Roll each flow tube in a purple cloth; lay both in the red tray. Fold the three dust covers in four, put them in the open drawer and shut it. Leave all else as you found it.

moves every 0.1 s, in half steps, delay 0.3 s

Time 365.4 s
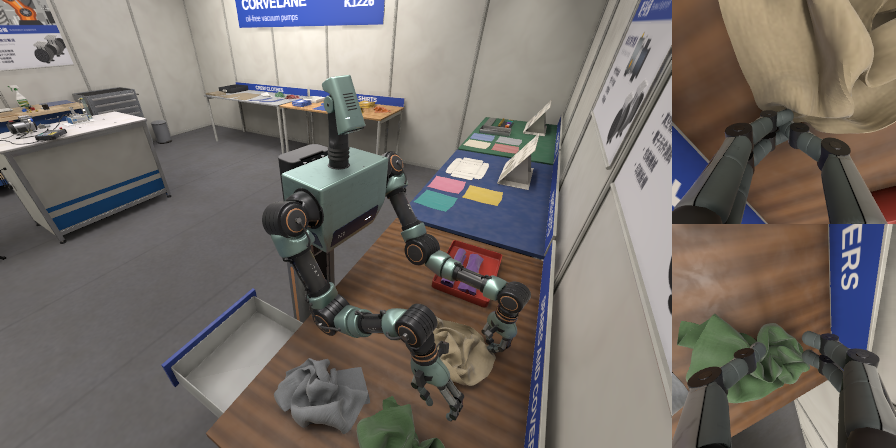C533 R554688341530592473567460438040t500471646i512528647m488528646e489678404 L622723405500600500450500587000t500502644i512502646m488502645e569665465

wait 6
L499498503
L499492503
L499488503
L498488501
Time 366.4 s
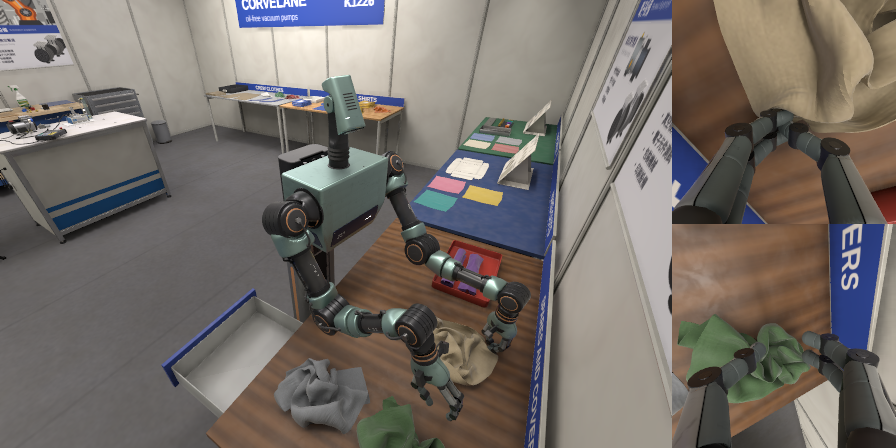C533 R554688342530592473567460438040t500471646i512528647m488528646e489678404 L622723405500600500450500587000t500502644i512502646m488503645e569665464

L498492501
hold
Lm500516490
hold
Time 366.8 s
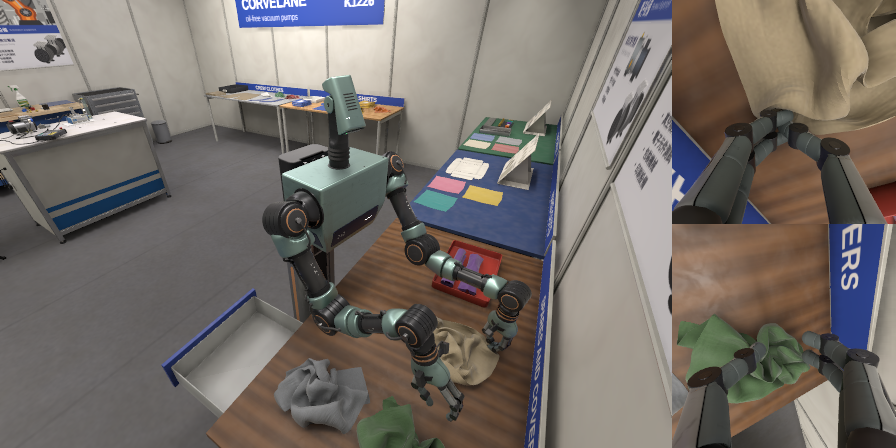C533 R554688341530592473567460438040t500471646i512528647m488528646e489678404 L622722405500600500450500587000t500501644i512502646m488503645e569665464

hold
L497486503t500479486
L494476502t500488492i500508494m500506495
L494472502t500510499i500487500m500487500
L494470502t500523501i500474501m500472502
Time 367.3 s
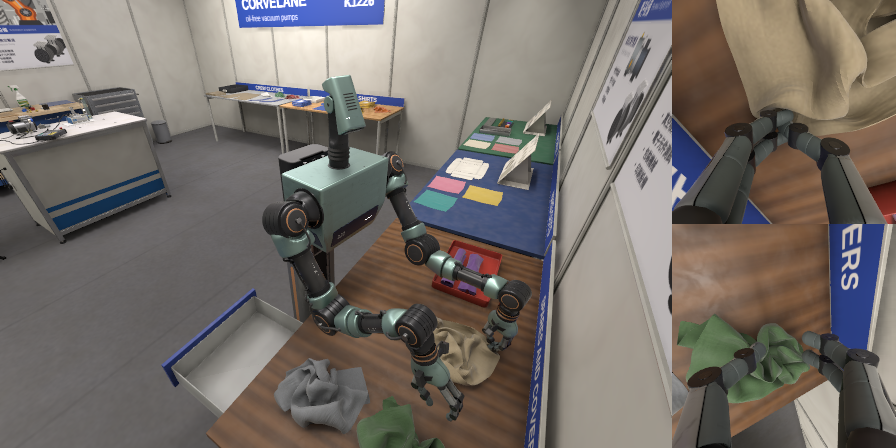C533 R554688341530592473567460438040t500471646i512528647m488528646e489678404 L622721405500600500450500587000t500501644i512502646m488504645e569665464

L494470502t500528503i500477501m500476502
L494472502t500523503i500478501m500477502
L494472502m500487500
L494472502m500492500
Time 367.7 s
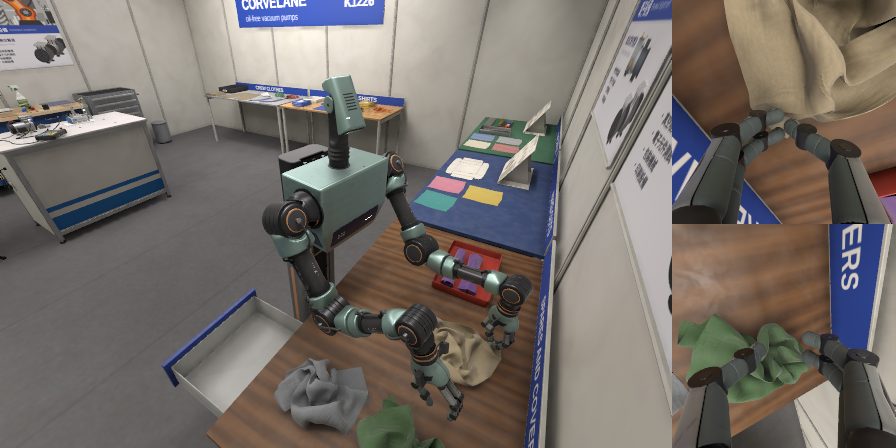C533 R554688341530592473567460438040t500471646i512528647m488528646e489678404 L621715405500600500450500587010t500514644i512487646m488488646e568665464

L494472500
L496472500
L496482501
hold
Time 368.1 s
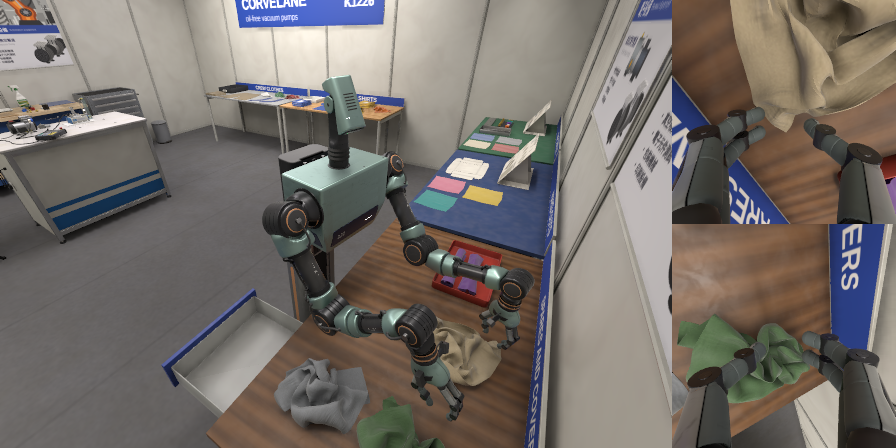C533 R554688341530592473567460438040t500471646i512528647m488528646e489678404 L620709405500600500450500587043t500531646i512471646m488471646e568665463

L499498503
hold
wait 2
L501502502500516500500t500497499i500501500m500501500
L503504503500530500500t500489498i500507499m500507499
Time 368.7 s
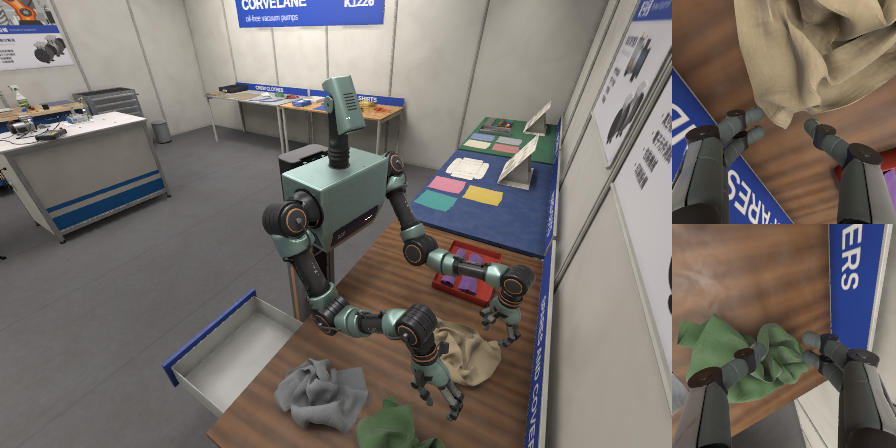C533 R554688341530592473567460438040t500471646i512528647m488528646e489678404 L620707405500600500450500587044t500531646i512470646m488470646e567665463

L505506502500536500500t500497500i500502500m500502500
L503506501500536500500t500490497i500509498m500509498
L503506501500536500500t500502501i500500501m500500501
L503506501498536501500t500503501m500499501
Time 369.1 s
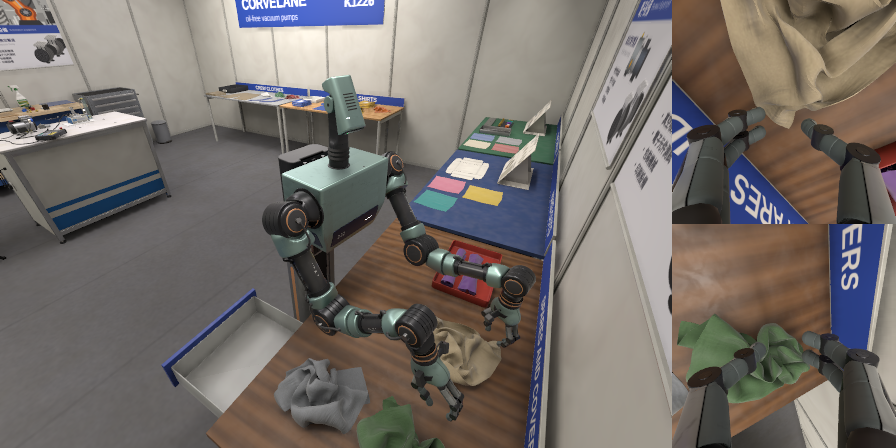C533 R554688341530592473567460438040t500471646i512528647m488528646e489678404 L621707405500600500463500593035t500525645i512473646m488473646e568665463

L503504501498536501500
L503506503500536500500
L503506503499536498500
L503506503499536498500
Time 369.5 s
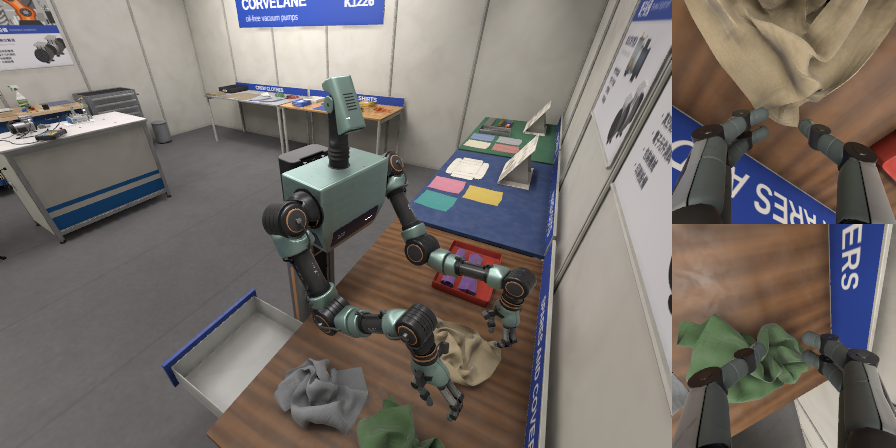C533 R554688341530592473567460438040t500471646i512528647m488528646e489678404 L621709405499600500490500600034t500526645i512475647m488475647e569664463

L503506503500536500500
L505504502500534500500
L504504500500534500500
L503506501500536500500
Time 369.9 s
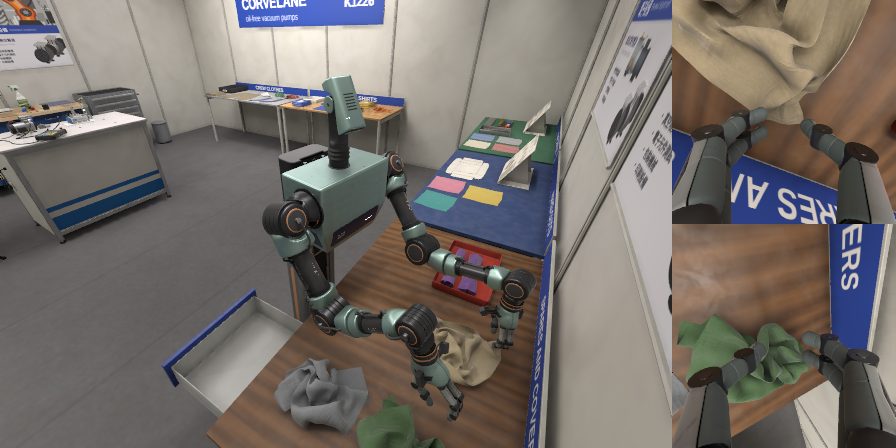C533 R554688341530592473567460438040t500471646i512528647m488528646e489678404 L622711405500600500518500598036t500527645i512474647m488474647e569665464

L503506503500536500500
L501506504500534500500
L501502502500520500500
L498500501500506500500
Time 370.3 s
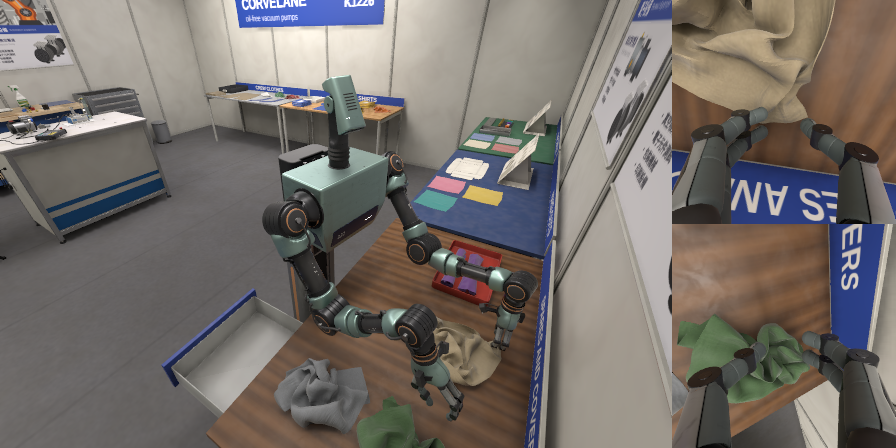C533 R554688341530592473567460438040t500471646i512528647m488528646e489678404 L624713405500600500544500590036t500527645i512474647m488474647e570664464

L498498501
hold
hold
L496508501499502498500
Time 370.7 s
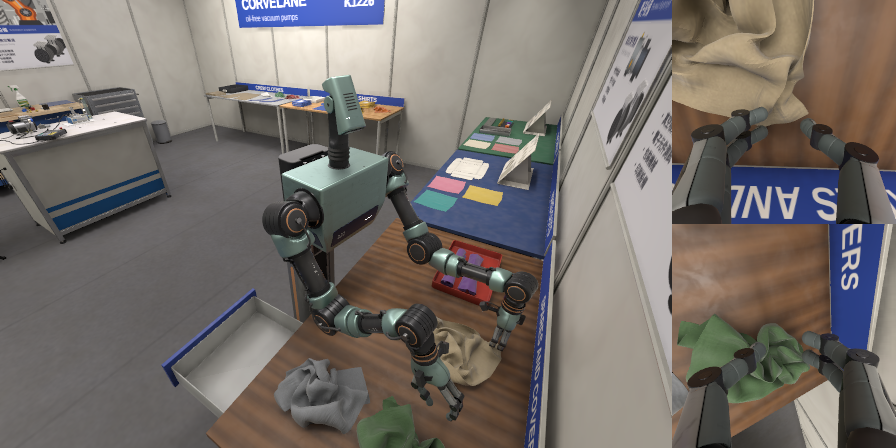C533 R554688341530592473567460438040t500471646i512528647m488528646e489678404 L624714405500600500555500583036t500527645i512474647m488474647e571664464

L496516501499506498500
L497520503500508500500
L499518503500508500500
L496520501500508500500
L496518501500506500500
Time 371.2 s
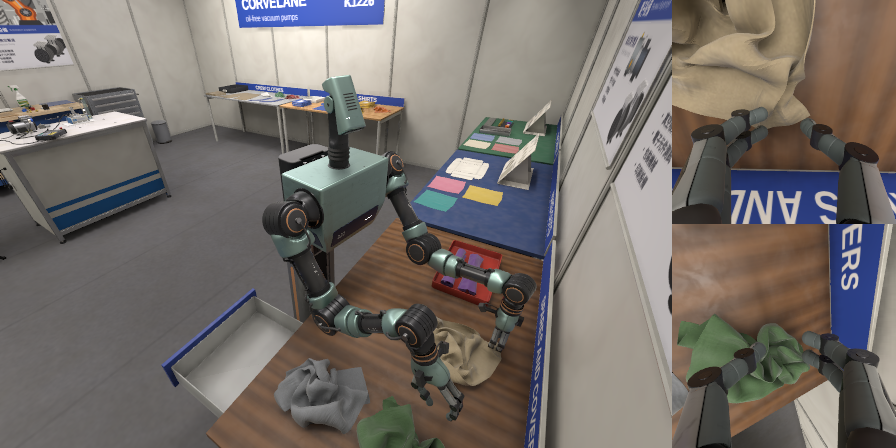C533 R554688341530592473567460438040t500471646i512528647m488528646e489678404 L624716405500600500557500582036t500527645i512474647m488474647e570665464

L496514501500504500500
L499512503
L499510503
L498508501
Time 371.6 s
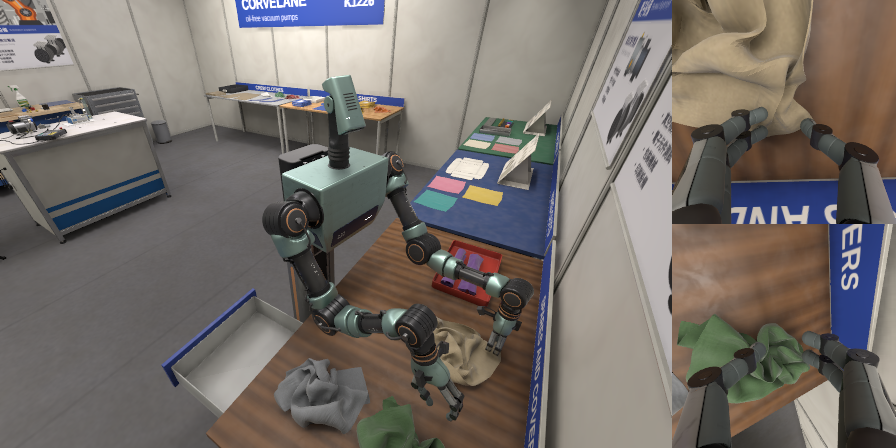C533 R554688341530592473567460438040t500471646i512528647m488528646e489678404 L623720405500600500562500579036t500527645i512474647m488474647e570665464

L498504501
hold
Li500499500
hold
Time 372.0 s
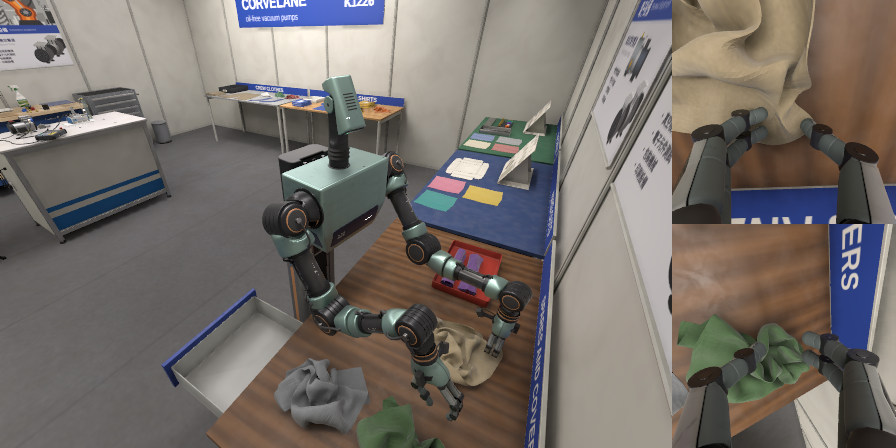C533 R554688342530592473567460438040t500471646i512528647m488528646e489678404 L623723405500600500562500578035t500527645i512474647m488474647e570665465

Lt500496500i500504500m500504500
L498502501t500495500i500505500
L496502500498500501500m500505500
L496502500t500495500i500505500m500504500
L496502500t500495500i500505500m500504500
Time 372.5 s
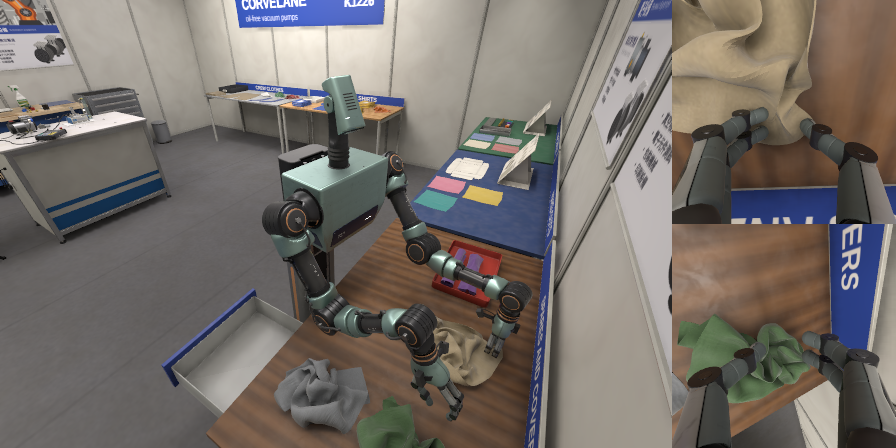C533 R554688342530592473567460438040t500471646i512528647m488528646e489678404 L623723405500600500562500578032t500525645i512476647m488476646e570665465

L495502498t500495500m500504500
L495502498498500501500t500495500i500504500m500504500
L495502498t500495500i500504500m500504500
L496502500499500503500t500495500i500504500m500504500
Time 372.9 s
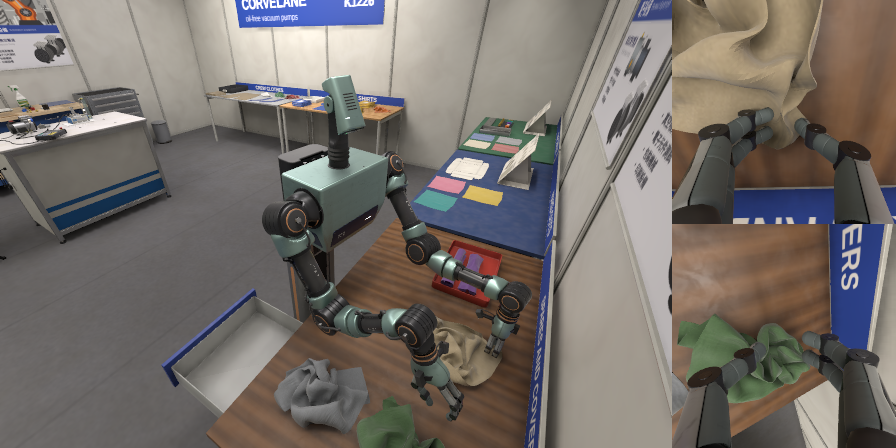C533 R554688342530592473567460438040t500471646i512528647m488528646e489678404 L622723404499600499562501578020t500519645i512482646m488481646e570665464

L495502498t500495500i500504500m500504500
L495502498t500495500i500504500m500504500
L492502497498500501500t500495500i500505500m500504500
L492504497t500495500i500505500m500504500
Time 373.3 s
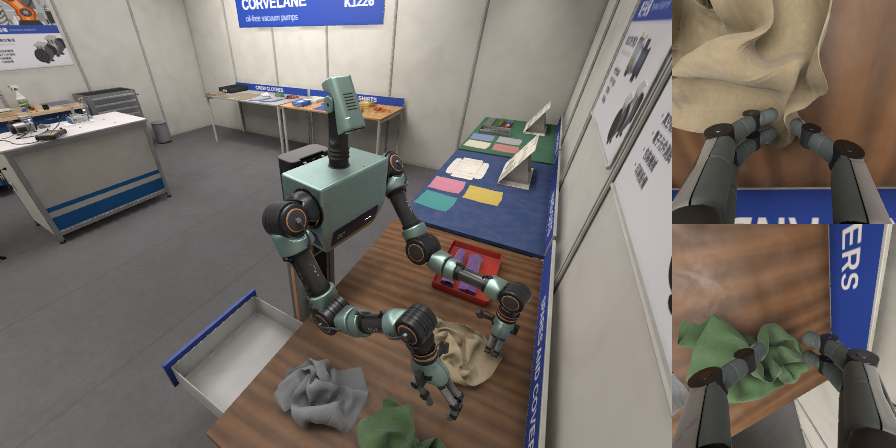C533 R554688342530592473567460438040t500471646i512528647m488528646e489678404 L622723403498600498562502578012t500515645i512486646m488485646e570665464

Lt500495500i500505500m500504500
Lt500495500i500505500m500504500
Lt500494500i500506500m500505500
Lt500498499i500507499m500505500
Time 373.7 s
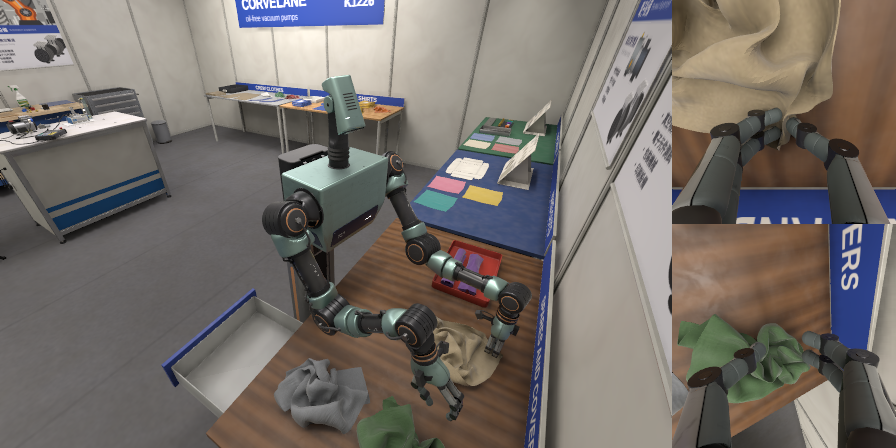C533 R554688342530592473567460438040t500471646i512528647m488528646e489678404 L621723403498600498562503578004t500511646i512490647m488489646e570665464

Li500508499m500506500
Li500503498m500507499
L499506503m500507499
Lt500491496i500507497m500506497
